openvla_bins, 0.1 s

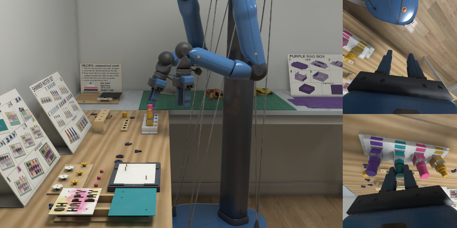R -97 -55 2048, -33 94 10, 36 22 -91, 23. L 50 -44 1795, -1 97 23, 51 20 -83, 40. Base. Camera 536, 1 -97 -23

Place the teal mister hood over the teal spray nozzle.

128 128 128 128 129 128 104 128 128 128 128 128 128 109 128 128 128
